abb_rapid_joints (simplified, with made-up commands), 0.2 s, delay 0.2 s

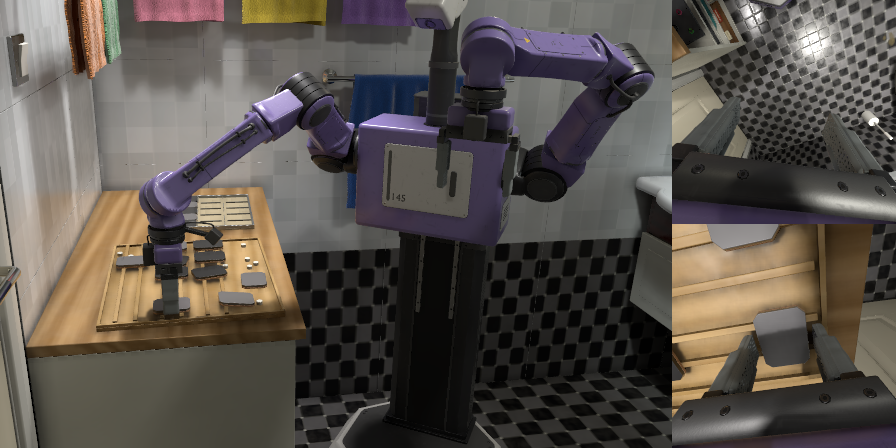R joints 126 -11 -34 82 58 -69 35, 567 -372 33, 0 0 -100, 80 60 0, 62. L joints 152 28 49 84 0 -116 77, 486 172 317, 0 0 -100, 0 100 0, 94. Torso joints 652. Base. Camera 1521 363 597, -87 -36 -33, -39 92 3
T_ROB_R: MoveAbsJ [125.8,-11.0,-33.9,81.5,58.3,-68.6,35.3], v10, fine, tool0;
T_ROB_R: g_MoveTo 62.1;
T_ROB_L: MoveAbsJ [152.2,27.6,48.6,83.7,0.4,-116.5,76.6], v10, fine, tool0;
T_ROB_L: g_MoveTo 94.0;
Set_torso [652.2];
Set_base [0.0,0.0,0.0];

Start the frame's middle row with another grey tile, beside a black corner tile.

T_ROB_R: MoveAbsJ [125.6,-10.9,-33.8,81.4,58.3,-68.5,35.2], v10, fine, tool0;
T_ROB_R: g_MoveTo 54.2;
